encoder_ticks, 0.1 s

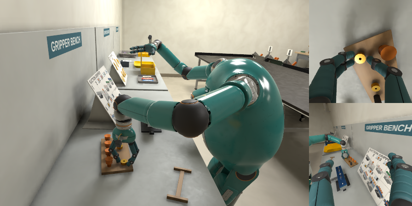R joints 53 59 9 79 -54 85 -140, 523 -285 379, 24 96 -13, 97 -24 3, 126, tips 0 -75 146, 12 74 147, -12 74 147. L joints 69 80 -64 107 -93 80 43, 438 337 32, 0 1 -100, 100 -1 0, 28, tips 0 23 146, 12 -22 147, -12 -22 146. Torso joints 469. Base. Camera 222 1000 536, 15 -93 -35, -98 -18 5
2656,2716,2155,2945,1436,3016,458,126,0,-75,146,12,74,147,-12,74,147,2835,2957,1318,3269,994,2956,2540,28,0,23,146,12,-22,147,-12,-22,146,469,0,0,2048

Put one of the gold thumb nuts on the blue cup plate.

2656,2716,2155,2945,1436,3016,458,126,0,-75,146,12,74,147,-12,74,147,2835,2957,1318,3270,994,2956,2540,22,0,18,146,12,-17,147,-12,-17,146,469,0,0,2048
